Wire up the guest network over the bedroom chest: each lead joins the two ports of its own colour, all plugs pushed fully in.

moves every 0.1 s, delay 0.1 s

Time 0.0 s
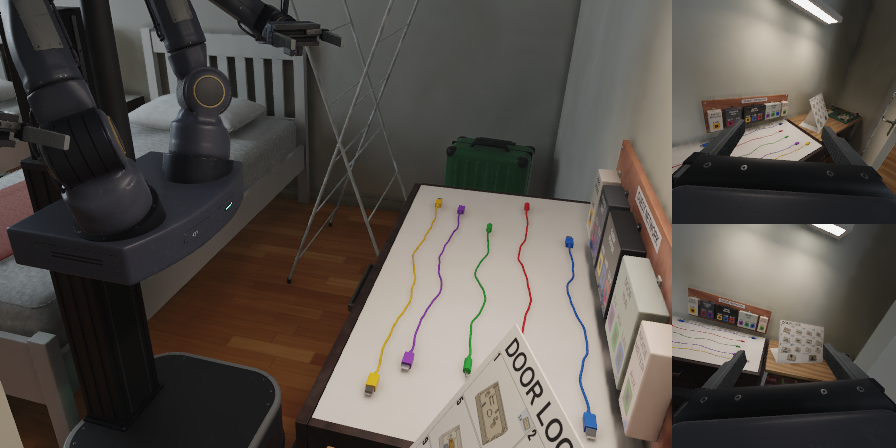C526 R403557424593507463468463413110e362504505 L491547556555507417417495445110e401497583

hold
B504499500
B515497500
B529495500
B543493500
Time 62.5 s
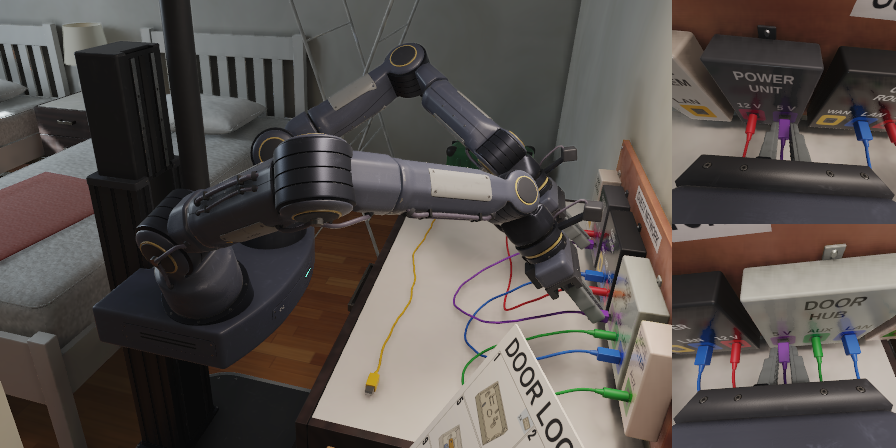C526 R600627427563575481471500404014e494563406 L618627484570568477469500405014e540562562

hold
R504498499 L502498499
R501499500 L500498500
R499499500 L497499501
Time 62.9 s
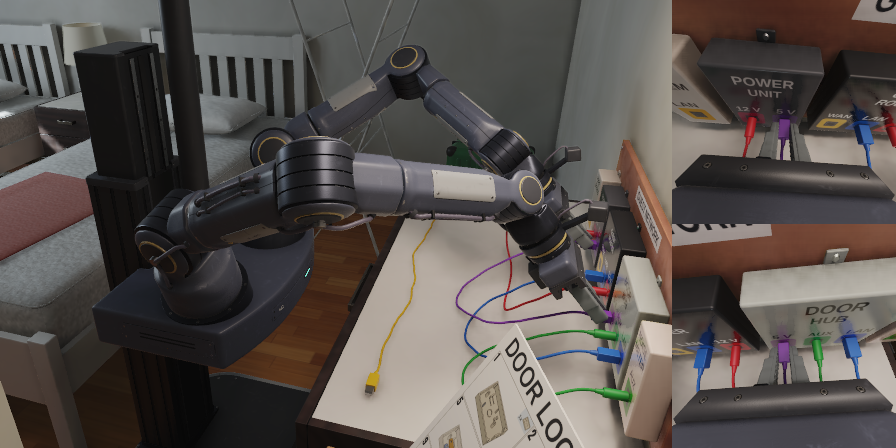C526 R601627426563575481471500404014e495564407 L619627483570568478469500405014e540563561

R498499500
hold
R499499500
hold
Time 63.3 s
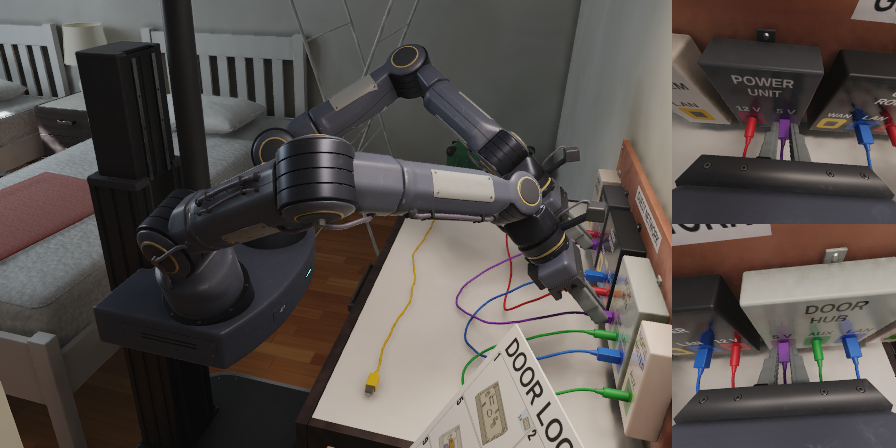C526 R601627426564574481471500404014e494563406 L619627483571567477469500405014e540562561

R499499500500500500522 L498499501500499500520
hold
hold
hold
hold
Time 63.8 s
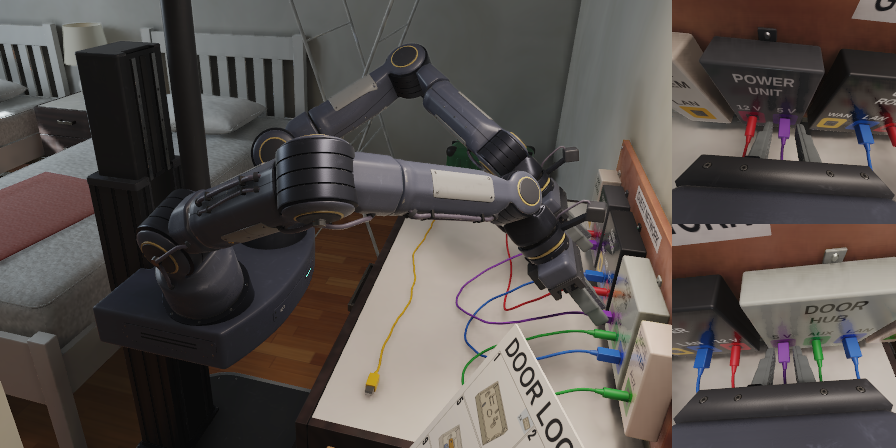C526 R601627426564574481471500404032e494563406 L619627484571567478470500405034e540562561

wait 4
R499499501 L498498500
R497497501e501503498 L497496501
R492492502 L492490506
R486486502500503500500 L485485512500497500500
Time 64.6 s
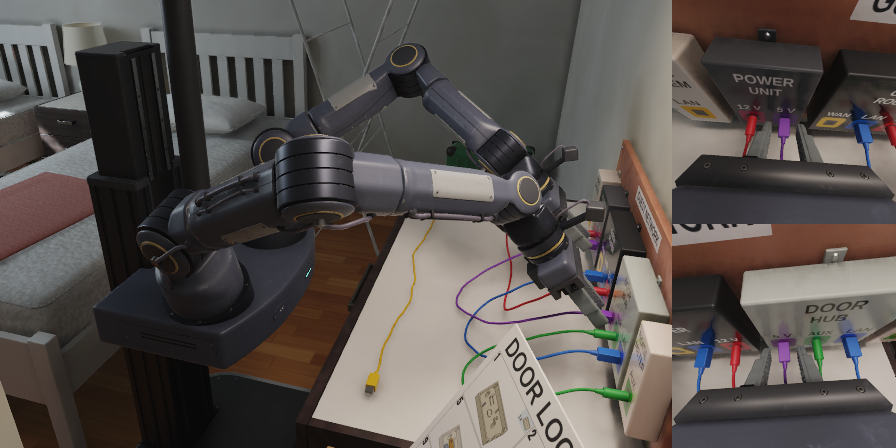C526 R601627427564574481471500404036e494564406 L618626484571567478470500405034e539562561

R478482503500508500500 L478482520500492500500
R471482504500512500500 L474482528500486500500
R465486503499515500500 L472487535500483500500e482480511
R461489502500517500500 L471491540500481500500
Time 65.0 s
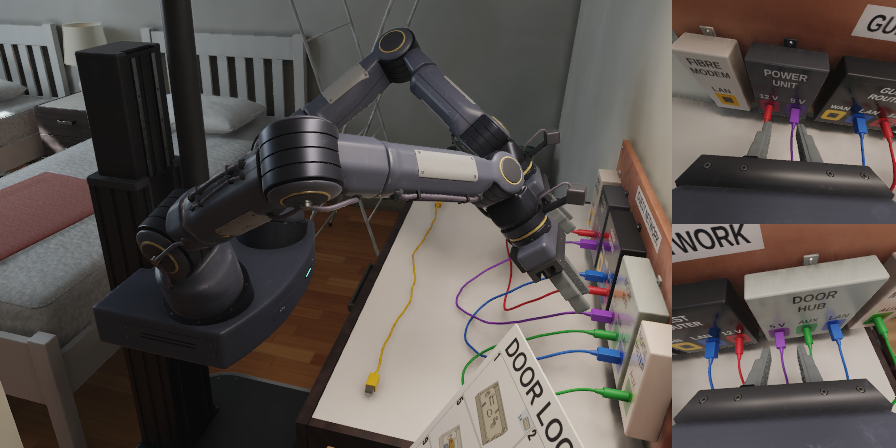C526 R592621427562574475462500408036e489557407 L610620492573567485480500402034e533554566

R460494501500518500500 L472496543500481501500
R459498501500518500500 L472500544500480501500
R458501501500518501500 L474503544500480500500
R458504500500518501500 L475505545500480500500
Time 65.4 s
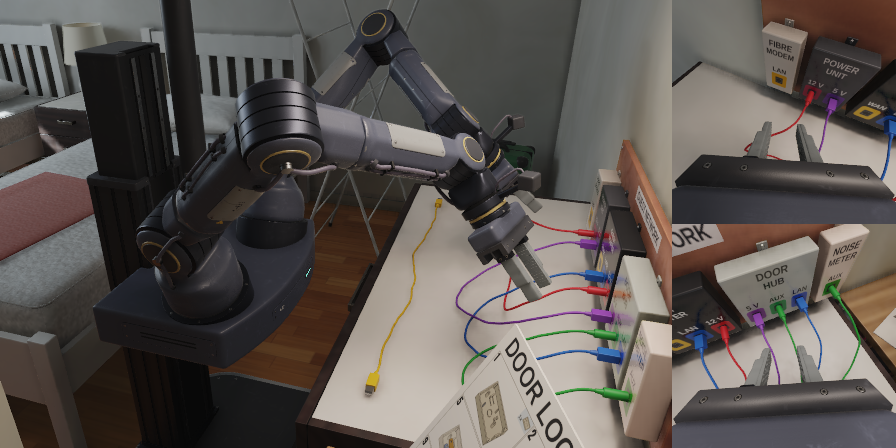C526 R575618428554574459439500421036e483548410 L598618510574567506508500400034e524545570

R458506499500518501500 L475507546501480500500
R459508499500517500500e496495503 L476508546501480500500
R459510499500517500500 L476510546500480501500
R459511498500518501500 L477511546500480501500
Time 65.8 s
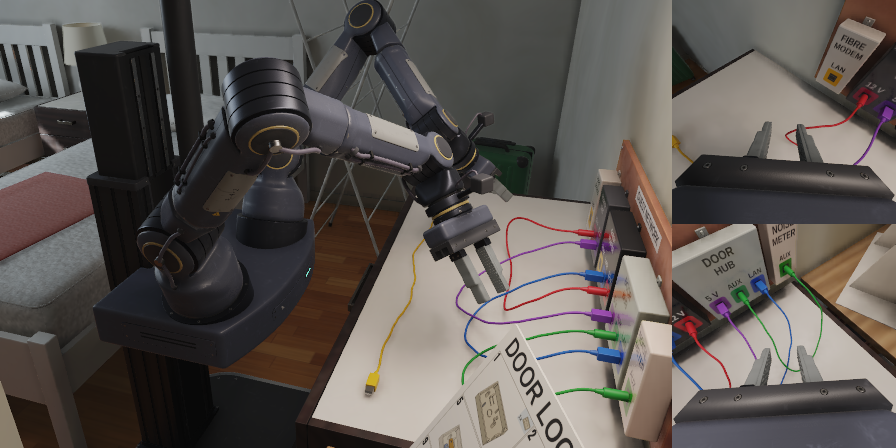C526 R558620428541574447421500439036e480544413 L588621528570567527536500407034e518541573

R460512498500518501500 L478512546500481500500
R461514498500518500500 L478513545500481500500e495501509
R461515498500518500500 L478514545500480500500
R460516497500518501500 L479515546501480500500
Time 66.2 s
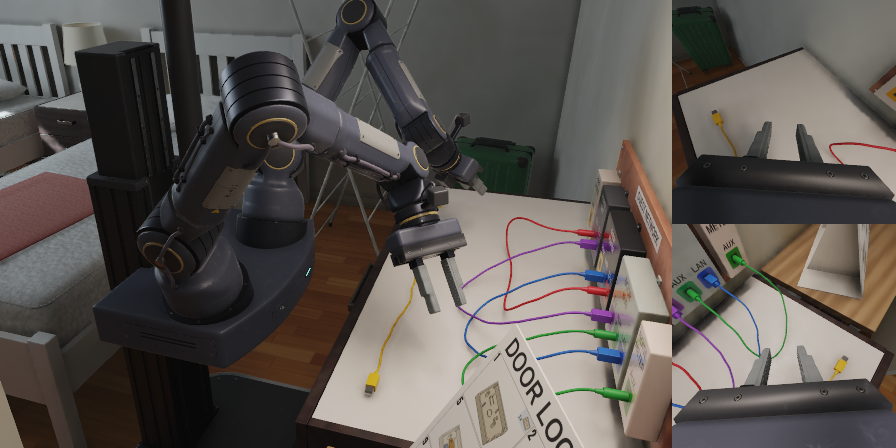C526 R541626427526574438408500461036e479542415 L578626548559567545561499421034e514539577

R461517496500518501500 L480515545501481500500
R464519496500518500500 L481516543500481500500
R467521494500518500500e510509496 L482519543500480500500
R471523492500517500500 L485522539500481501500
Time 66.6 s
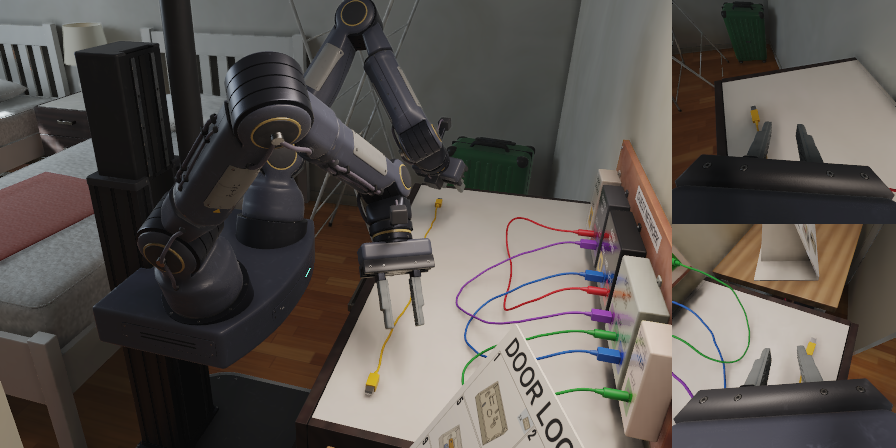C526 R527632426511574434401500483036e481543416 L571632565546567558579500438034e513540580

R480523491500516500500 L491522531500482501500
R487521491500514501500 L495522523500484500500
R494516492500510500500 L498517515500490500500
R497509495 L500510508500496500500
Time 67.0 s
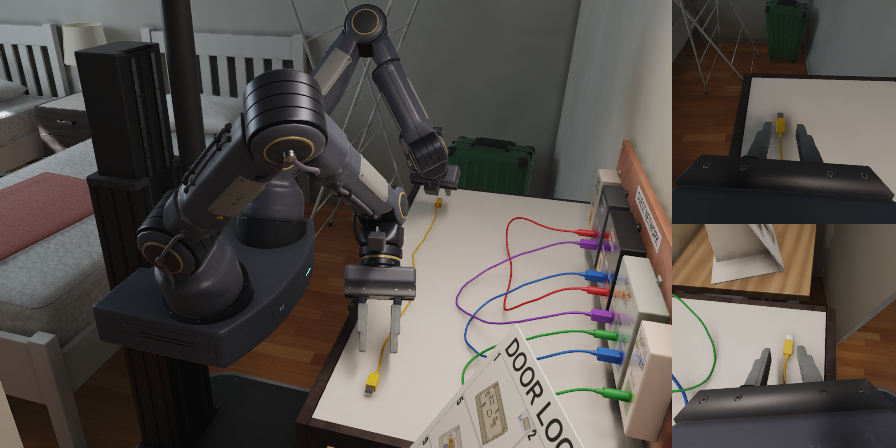C526 R516643422493574433401500510036e486548414 L566642581526567569594500465034e518545582

R498503498501501500500 L500504502
R499501499 L499501500
R500500499500500500500
hold
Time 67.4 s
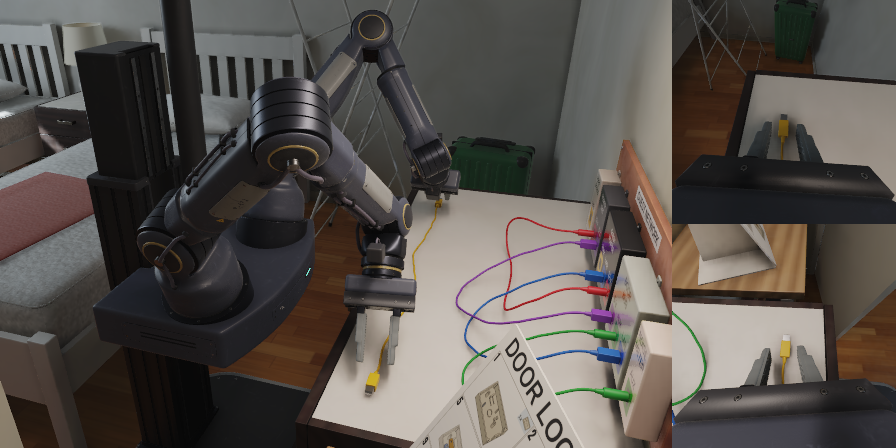C526 R516646421490574434401500514036e487549413 L566646583523567570595500468034e520548583

hold
hold
L499499499
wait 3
R498503499 L500503500
R496508497 L500508501
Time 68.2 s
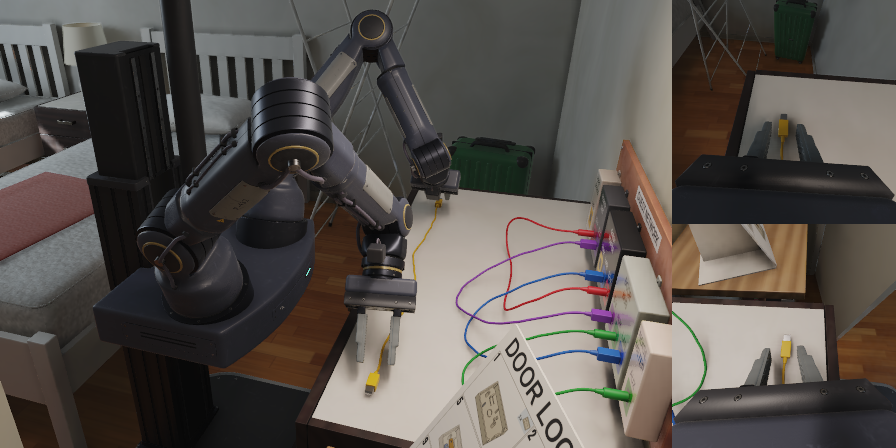C526 R516646420490574434401500514036e487549413 L566645583524567570595500468034e520547583

R496512494 L501511503e508511504
R497513493 L501512505
R498511495 L500510505
R498507496 L500506504
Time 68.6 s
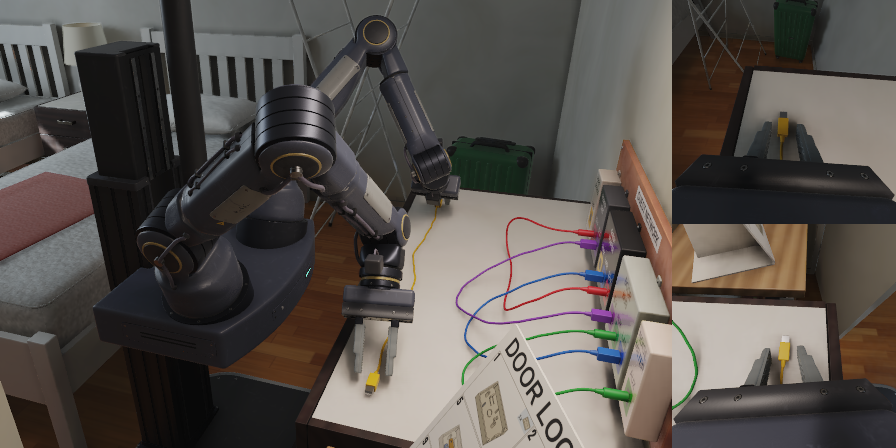C526 R515650418490574434401500514036e488552412 L567650584523567570595500468034e523551584

R499502498
hold
hold
R499500500500500500464 L500499499500499500466
hold
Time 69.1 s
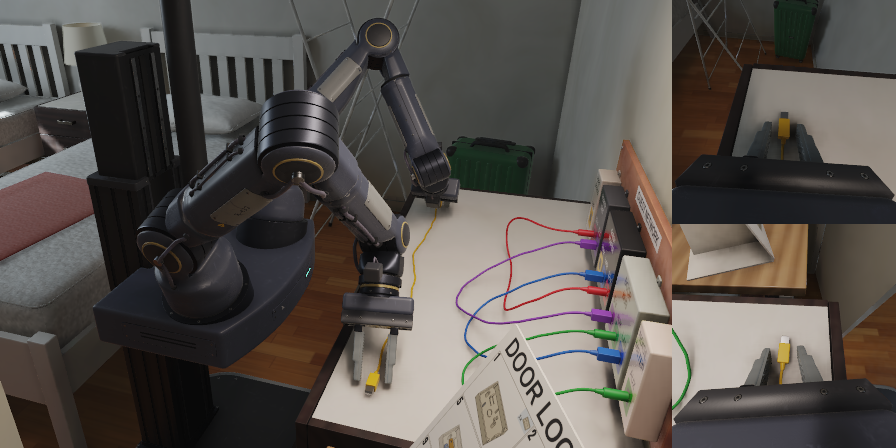C526 R514652417490574434401500514036e489553411 L567652585524567570595500468034e523552585

L499500500
hold
hold
hold
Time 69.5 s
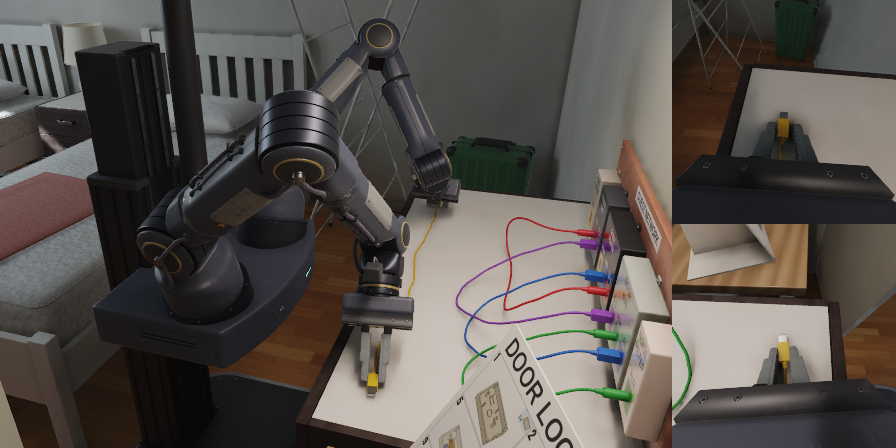C526 R515652418491574434401500514015e489553411 L567652585523567570595500469019e524552584

L499499500
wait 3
R501496500500499500500 L501496499500502499500
R504491500500496500500 L503492497500505499500
R509484500500491500500 L505486495500510500500
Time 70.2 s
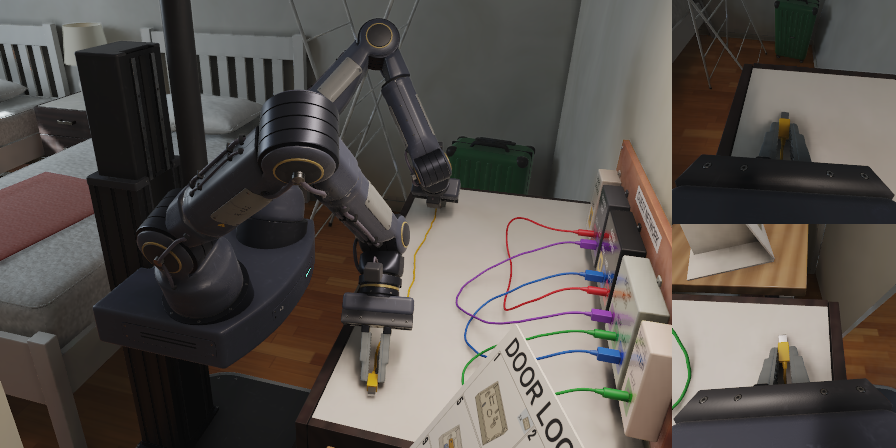C526 R515652418491574434401500513014e489552412 L567651585524567570595500468014e523552584

R514480501500486500500 L508482492500515500500
R519476503500484499500e485488499 L511478490500518500500
R524473504500482499500 L514476487500519500500
R527473505500482500500 L517476484500519500500
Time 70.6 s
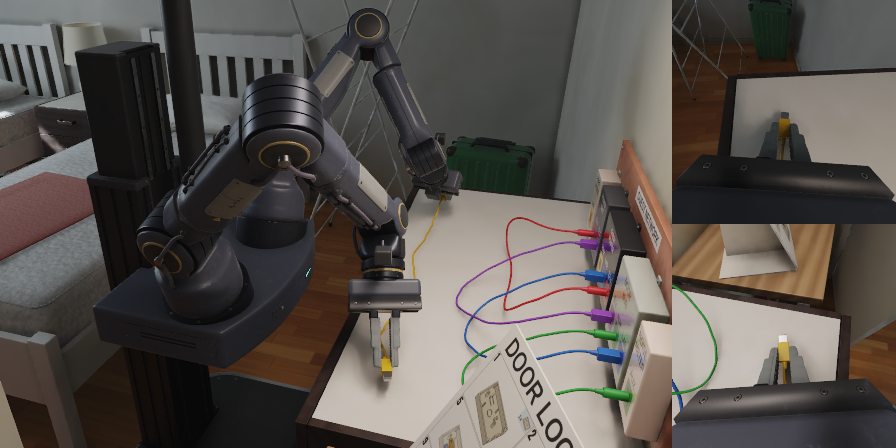C526 R521644418503574433400500495014e484547412 L571644582537567564586500450014e517546584

R530474508500482500500 L518476482500520500500
R533475510500482500500 L519477480500520499500
R533478512500482499500 L518478479500520499500
R534479514500482499500 L519480477500520500500
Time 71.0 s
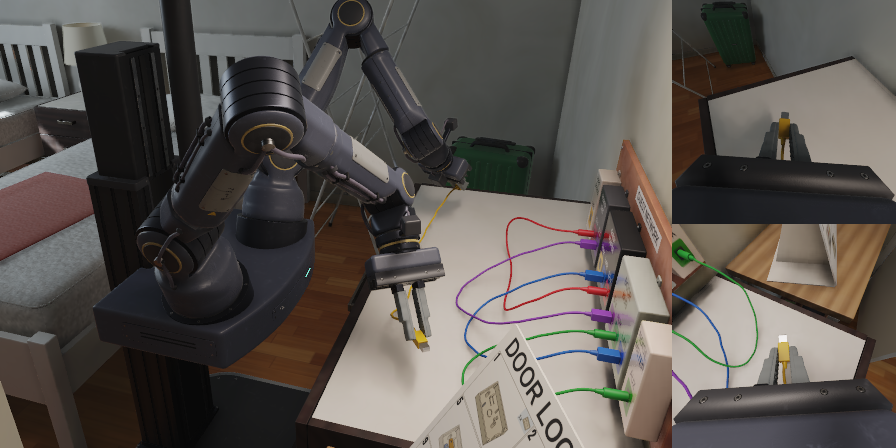C526 R533633421520574436405499469014e479543413 L579635575554567551569500427014e508539584

R534481517500482500500 L519480476500520500500
R533484518500483500500 L519482476500519500500
R533486520500482499500 L519483475500519499500
R532487522500482499500 L517485473499519499500
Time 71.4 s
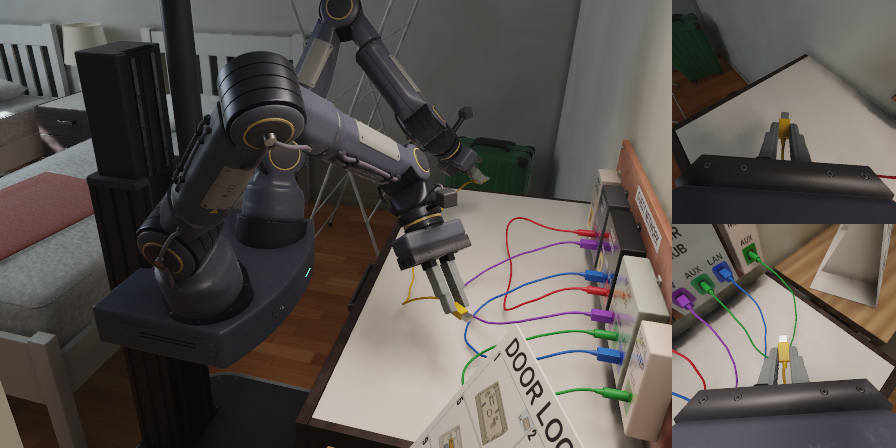C526 R548625428536574443416499446014e479542414 L587627564566567533545500410014e503536583

R532488524500482499500e510507500 L517486472499520500500
R532490525500482500500 L517488471500520500500
R532492526501482500500 L517489470500520500500
R531493526501482499500 L516491470500519500500
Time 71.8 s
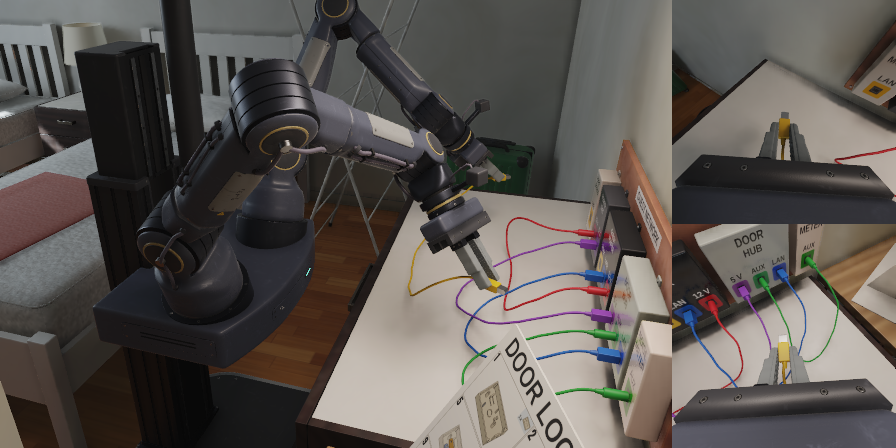C526 R563620438550574455433499425014e483545415 L595621553573567513517500401014e501535583

R530494527500482499500 L516491469500520499500e509507505
R531495528500482500500 L515493468500520499500
R532496530500483500500 L516495467500519500500
R534498532500486499500 L517497464500516500500
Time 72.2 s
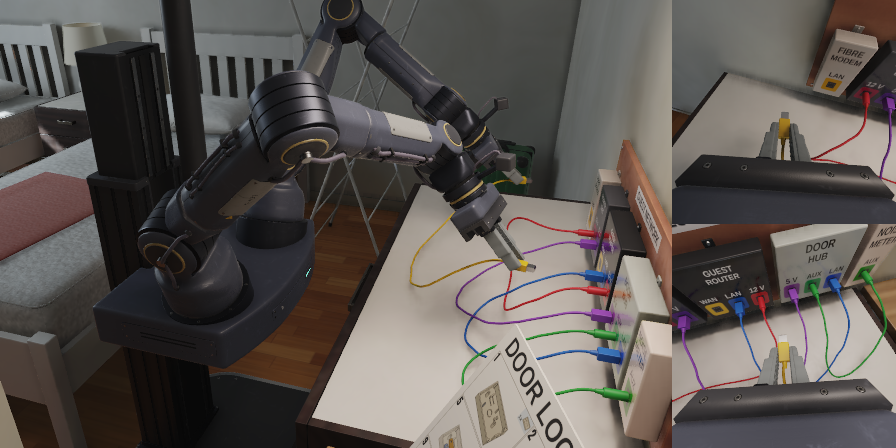C526 R576618450559574470455499411014e489548416 L602618540574567491488500401014e505538584

R536501535500489499500 L518501462500512500500
R536505532500494500500 L518506464500507500500
R533510527 L518511469
R527514519 L516515478
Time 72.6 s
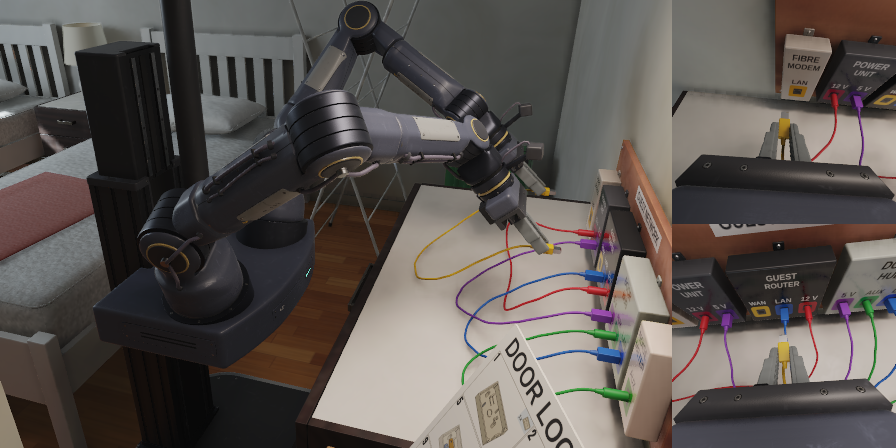C526 R590618463563574479470499405014e500556424 L610618526571567479471500404014e516544583

R522517511 L513516485
R515515503 L510514492
R509511500 L506509496
R504506499 L503504498
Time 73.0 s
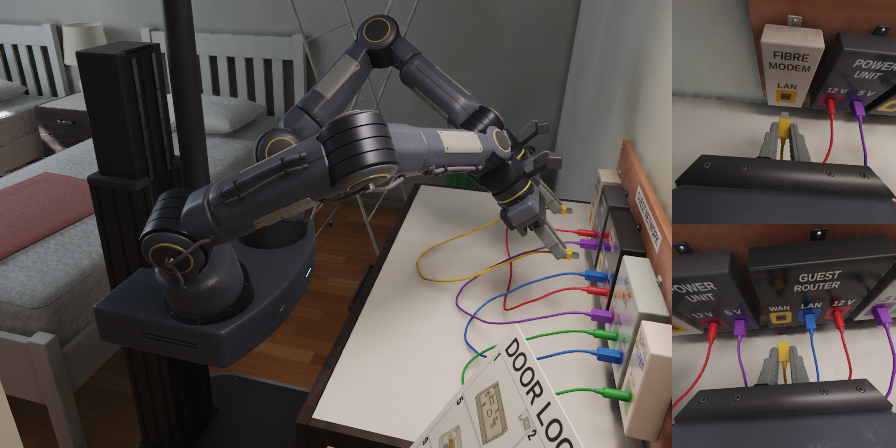C526 R602625470563575479470499405014e508563431 L617625517571567478470500404014e525550579

R501502499 L500501499
hold
hold
hold
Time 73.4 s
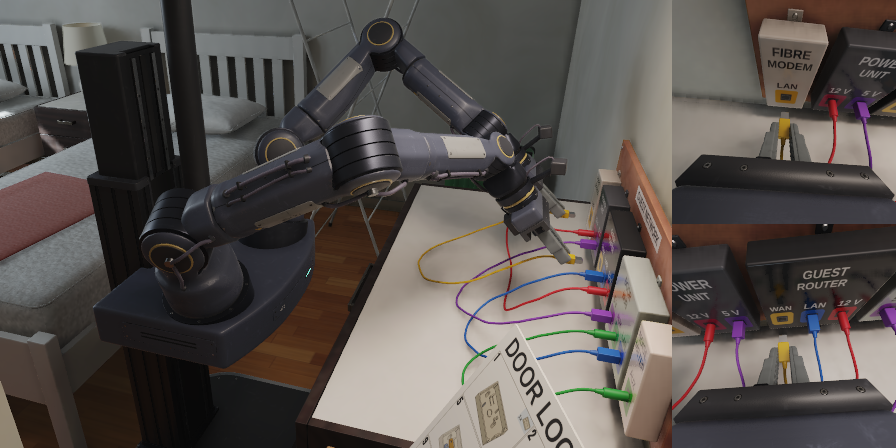C526 R603627470564574480470499405014e509565431 L618627517571567478470500404014e526551578

R504499497 L504499498
R509499495501499500500 L510500496
R513500495 L513500495
R514499495500499499500 L514499495
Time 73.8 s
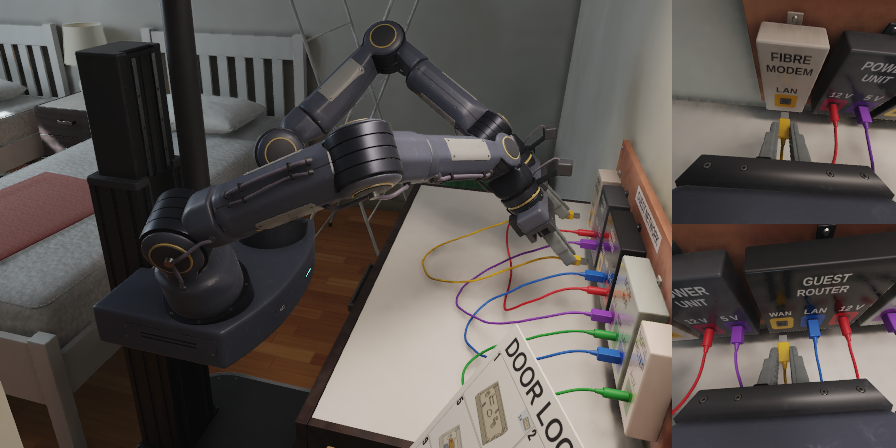C526 R606627468564575481471500404014e509566431 L621627516571567478470500404014e528553578

R512499496 L512499495
R510499496 L511498496
R510498496 L510498496
R510499496 L510498496
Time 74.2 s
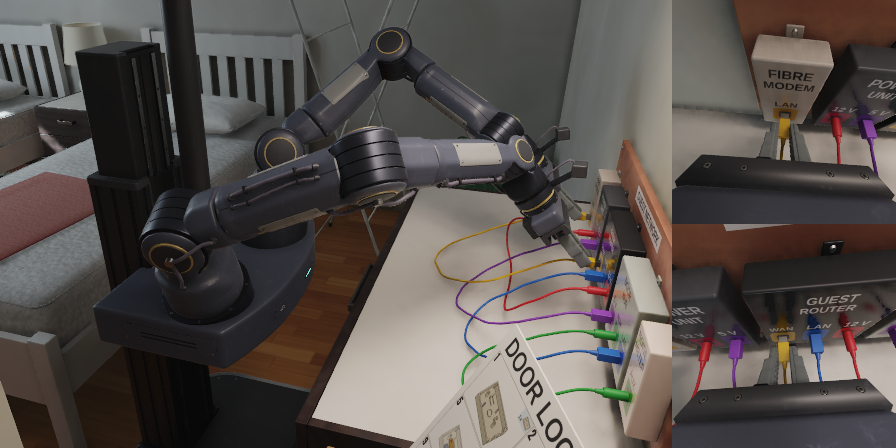C526 R612627467564574481471500404014e511569433 L626627514571567478470500404014e531556576

R509498496 L509498496
R508498496 L508498497
hold
R503499498 L503498498
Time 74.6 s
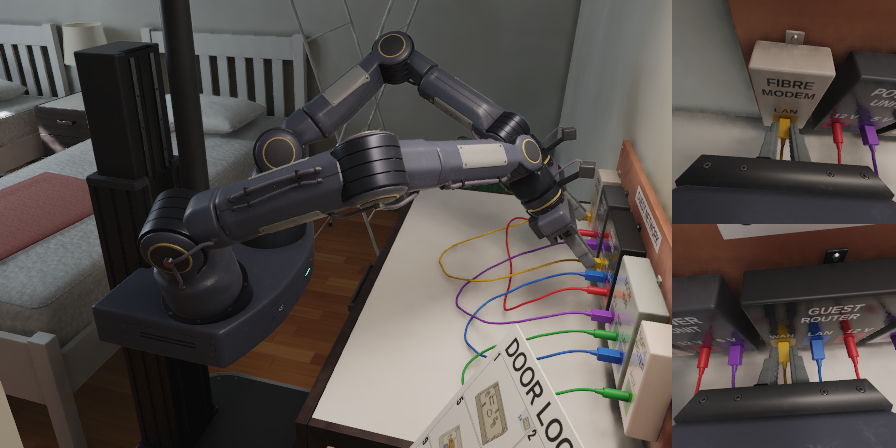C526 R613627466563575481471500404014e512571434 L628627514570568479471500404014e533558575

R501499499 L500499499
R498499500 L498499500
L497499500
R498499499
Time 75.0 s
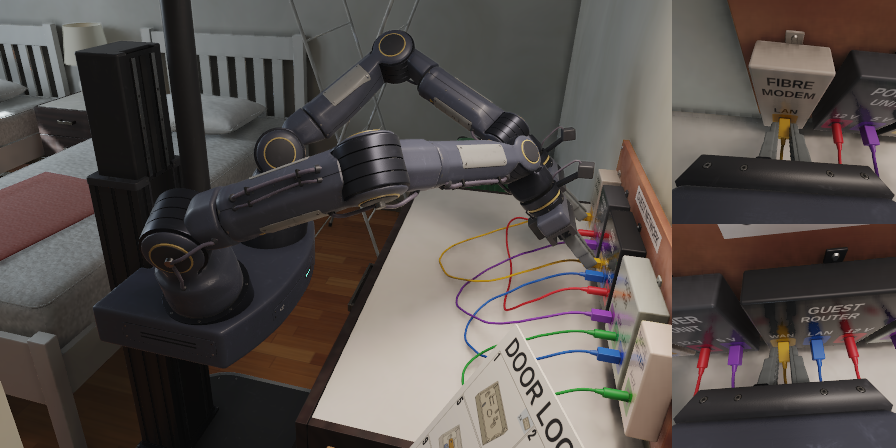C526 R613627466564574481471500404014e512571434 L628627514571567478471500404014e533557575

hold
hold
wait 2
R497499499
hold
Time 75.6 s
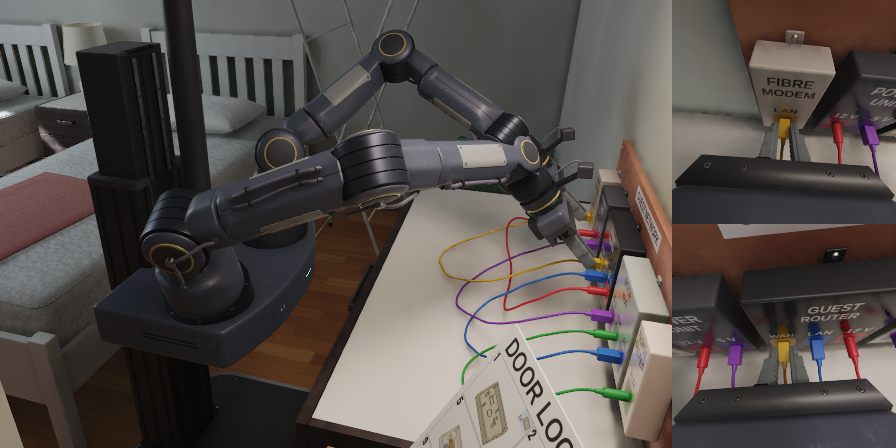C526 R613627466564574481471500404014e512570433 L628627514571567478470500404014e532557575

hold
R498499499500500500500
hold
hold
hold
R499499499
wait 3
R498499499500500500522 L497499500500500500521
hold
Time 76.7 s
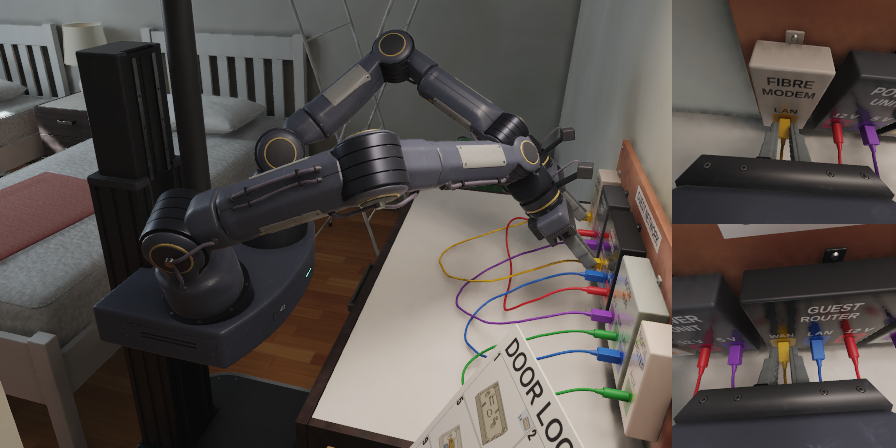C526 R613627466565574481472500404014e512570433 L628627514571567478470500404014e532557575

hold
hold
R499499500
L499499500
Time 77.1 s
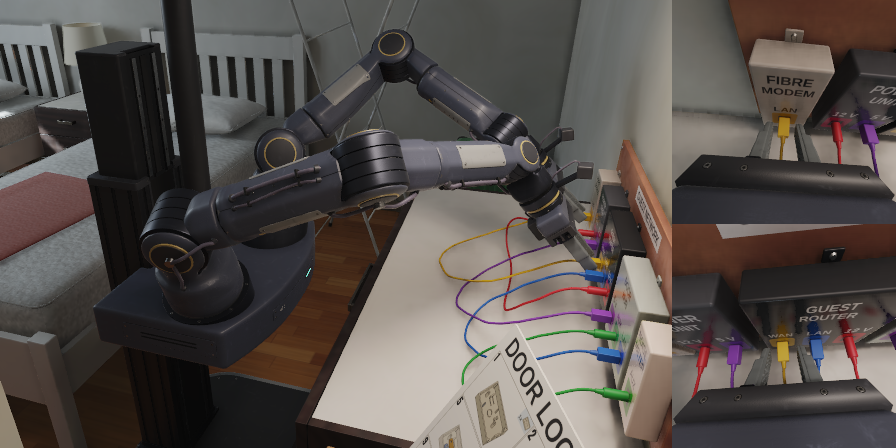C526 R613627466564574481472500404036e512570433 L628627514571567478470500404035e532557575

hold
R499499500
hold
R498499500
hold
R495495500500501500500 L497495500
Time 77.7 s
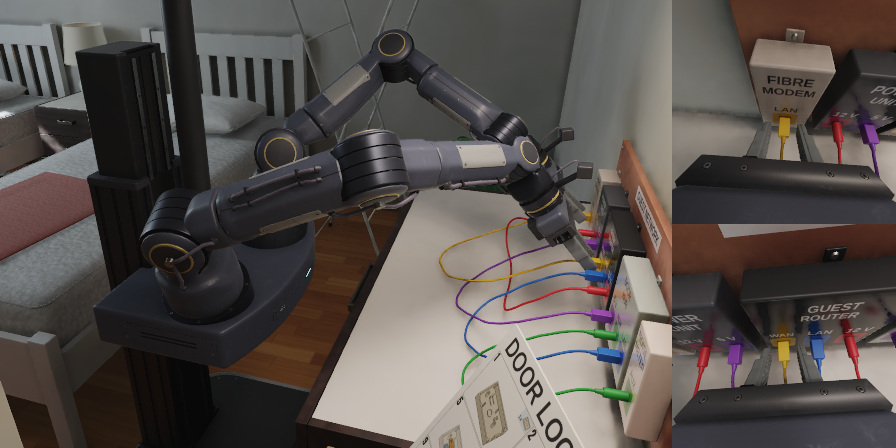C526 R613627466564574481472500404036e512570433 L628627514571567478470500404035e532557575

R492490501 L493490501
R486482504500500500500 L486482503
R480475505 L480475505
R475471507 L475471507
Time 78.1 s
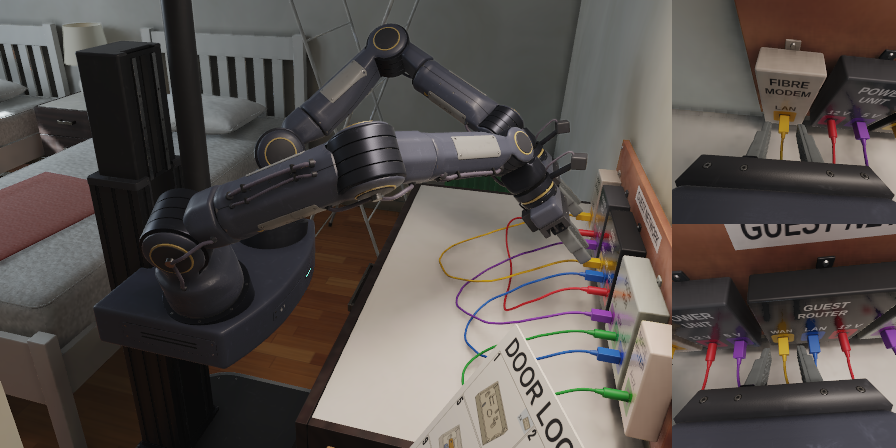C526 R609622467564574481471500404036e510567433 L624622515571567478470500404035e530554576

R473472508 L473472508
R474475507 L474475508
R478480506 L478481506
R484487505 L484487504
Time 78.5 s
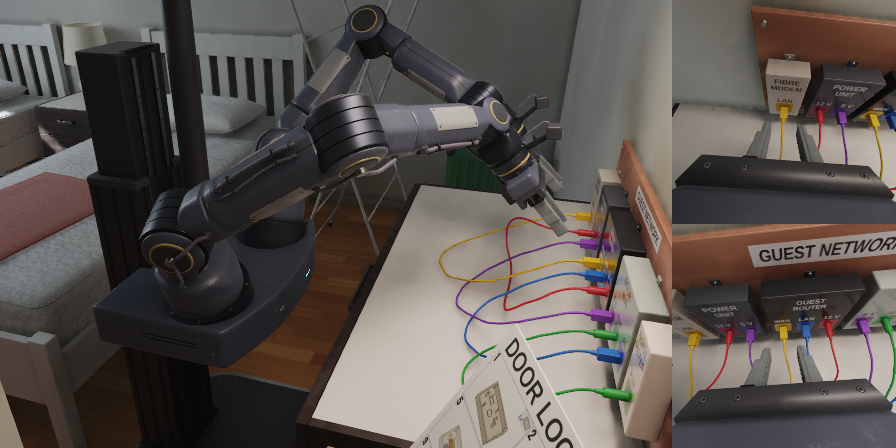C526 R598611471564574481471500404036e504558430 L613611518571567478471500404035e518545580

R490493503 L490492502
R495496501 L495496501
R497498500
hold
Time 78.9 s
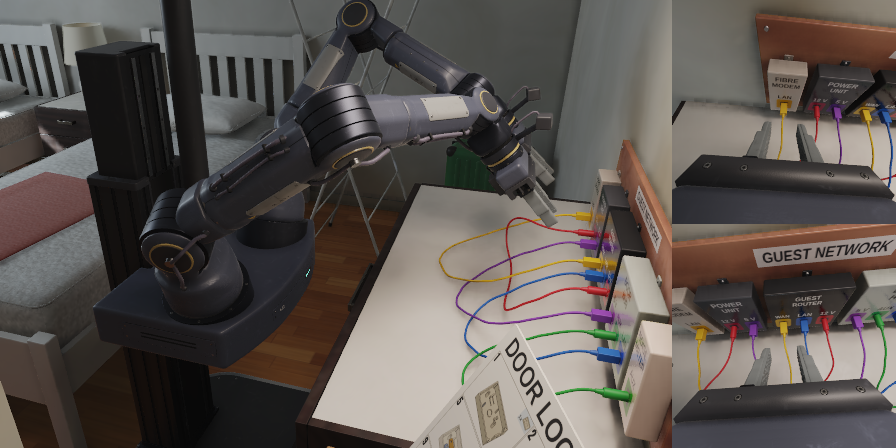C526 R595608472564574481471500404036e501554430 L610608519571567478470500404035e513541581

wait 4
R500500500
hold
hold
hold
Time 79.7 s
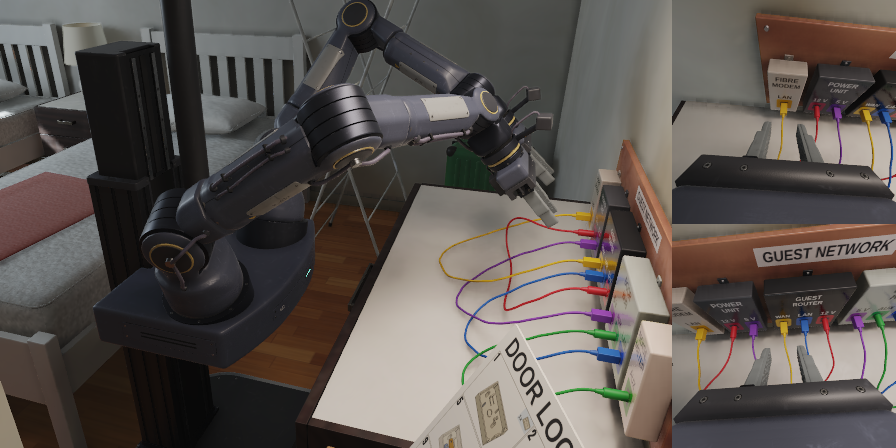C526 R595609472564574481471500404036e501554430 L610608519571567478470500404035e513541581

hold
hold
hold
hold
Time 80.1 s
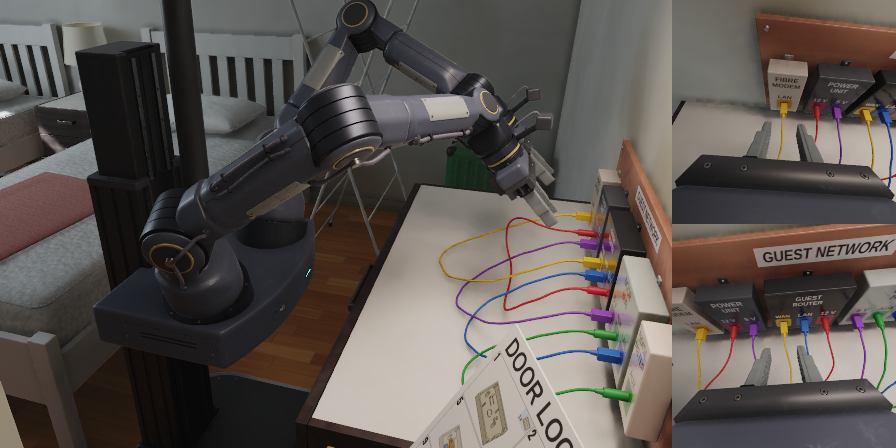C526 R595609472564574481471500404036e501554430 L610608519571567478470500404035e513541581

hold
hold
hold
hold
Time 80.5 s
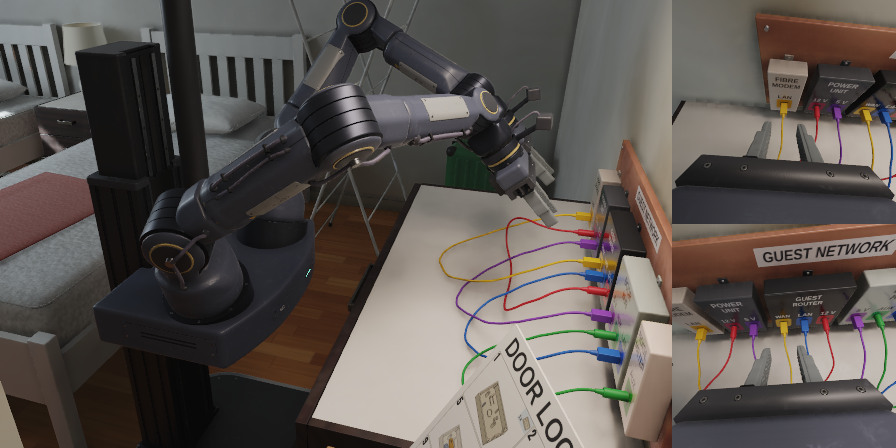C526 R595609472564574481471500404036e501554430 L610608519571567478470500404035e513541581

done
